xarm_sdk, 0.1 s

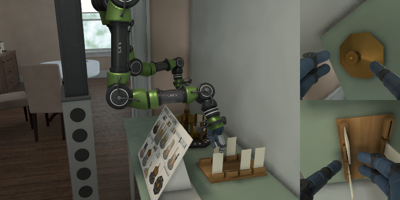R 432 -325 163, 24 9 -97, 7 99 11, 24, tips 0 -21 145, 12 20 146, -12 20 146. L 598 362 179, 48 13 -87, -60 -67 -43, 59, tips 0 39 145, 12 -38 146, -12 -38 146. Base. Camera -138 -1228 682, 28 92 -29, 95 -30 -2
right.set_servo_cartesian([431.6, -324.7, 162.5, 173.5, 13.6, 174.7])
right.set_gripper_position(160)
right.move_thumb(0.0, -21.0, 145.4)
right.move_index(11.5, 19.6, 146.3)
right.move_middle(-11.5, 20.2, 146.5)
left.set_servo_cartesian([598.2, 362.1, 179.4, -153.5, -14.2, -48.5])
left.set_gripper_position(400)
left.move_thumb(0.0, 38.5, 145.1)
left.move_index(11.5, -37.9, 146.5)
left.move_middle(-11.5, -37.9, 146.5)
base.move(0.0, 0.0, 0.0)

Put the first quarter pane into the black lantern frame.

right.set_servo_cartesian([432.3, -322.6, 144.6, 173.7, 14.0, 174.2])
right.set_gripper_position(96)
right.move_thumb(0.0, -16.1, 145.4)
right.move_index(11.5, 15.6, 146.3)
right.move_middle(-11.5, 15.2, 146.5)
left.set_servo_cartesian([597.9, 362.0, 179.5, -153.5, -14.2, -48.5])
left.set_gripper_position(401)
left.move_thumb(0.0, 38.8, 145.2)
left.move_index(11.5, -38.4, 146.5)
left.move_middle(-11.5, -38.4, 146.5)
base.move(0.1, -0.2, 0.0)
